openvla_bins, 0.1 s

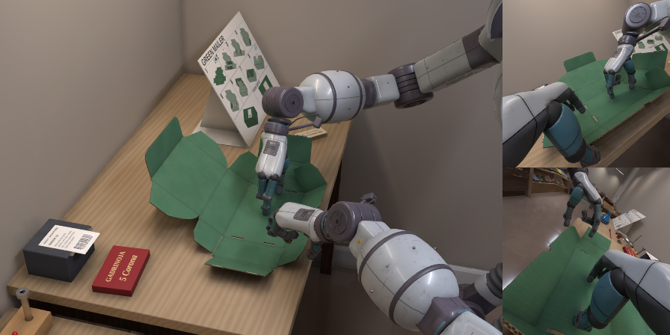R 55 81 1722, -1 84 54, -37 50 -78, 49, tips 22 10 154, 21 105 155, 8 55 93. L 92 169 1520, -10 59 80, 85 47 -24, 56, tips 21 -6 153, 22 -110 155, 8 -54 93. Base. Camera 1028, 1 -84 -54

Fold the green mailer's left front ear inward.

128 128 128 128 128 128 74 128 129 128 128 127 128 128 128 128 126 131 128 135 119 133 110 128 128 128 128 128 128 128 128 128 128 128 128
